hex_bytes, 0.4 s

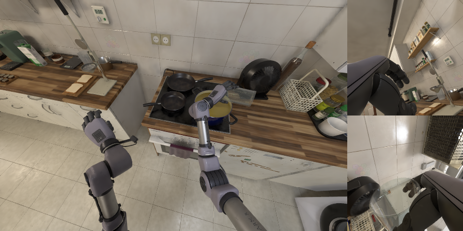R 309 454 481, 92 34 20, 17 -80 58, 82, tips 16 -2 125, 25 96 126, 5 94 126, -14 88 122, -37 89 109. L -310 420 289, -44 47 76, 45 85 -26, 41, tips 15 -19 124, 23 -75 125, 5 -75 125, -13 -76 122, -34 -75 110. Base. Head -5 54. Camera 1578, 0 81 59, 100 0 0

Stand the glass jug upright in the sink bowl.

7AE78989A9EC9F5A4E4BF800800800800800800800800800800800800800800800800800800800800800928800800800800800800800800800800800800800800800800800800800800
